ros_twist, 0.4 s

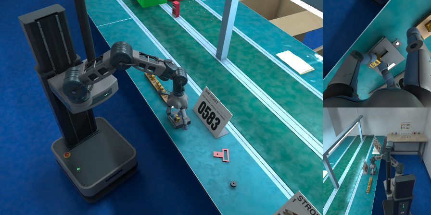R 509 308 811, 0 -2 -100, 26 97 -2, 9, tips 0 -15 157, 99 0 155, 0 13 157, -98 0 156. Base. Camera 1215 -433 1935, -51 46 -72, 66 75 0

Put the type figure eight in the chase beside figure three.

twist: {linear: {x: 0.005, y: 0.001, z: -0.013}, angular: {x: 0.00, y: 0.00, z: 0.00}}
gripper: {position: 0.000}
thumb: {thumb_x: 0.000, thumb_y: 0.000, thumb_z: 0.000}
index: {index_x: 0.000, index_y: 0.000, index_z: 0.000}
middle: {middle_x: 0.000, middle_y: 0.000, middle_z: 0.000}
ring: {ring_x: 0.000, ring_y: 0.000, ring_z: 0.000}
cmd_vel: {linear: {x: 0.000, y: 0.000}, angular: {z: 0.000}}
